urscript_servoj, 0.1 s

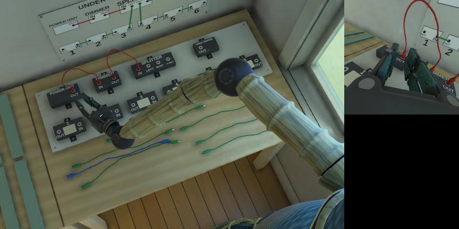R joints 84 -4 49 74 -3 63 133, 910 258 114, 95 25 -19, 25 -97 -5, 24. Torso joints 779. Camera 224 287 1571, 30 -19 -94, -53 -85 0
servoj([1.4605, -0.0757, 0.8634, 1.2852, -0.0565, 1.0921, 2.3174])
rq_move(201)
set_torso([0.779])

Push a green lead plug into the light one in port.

servoj([1.4278, -0.0454, 1.0813, 1.3670, 0.2860, 1.1740, 2.0224])
